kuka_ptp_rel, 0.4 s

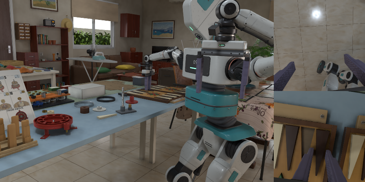R joints 68 113 -99 43 118 -77 -13, 21 -822 32, 0 0 -100, -87 -49 0, 31. L joints 145 74 -115 101 -69 115 -117, 360 420 271, 0 0 -100, 56 -83 0, 128. Torso joints 290. Base. Camera 924 1043 427, -39 -90 -20, -92 39 3

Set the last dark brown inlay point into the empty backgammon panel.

R: PTP_REL {A1 -0.29, A2 0.27, A3 0.52, A4 0.23, A5 -0.14, A6 -0.20, A7 0.06}
R: GRIP(35.6)
L: PTP_REL {A1 0.02, A2 0.08, A3 0.00, A4 0.03, A5 -0.03, A6 0.02, A7 -0.03}
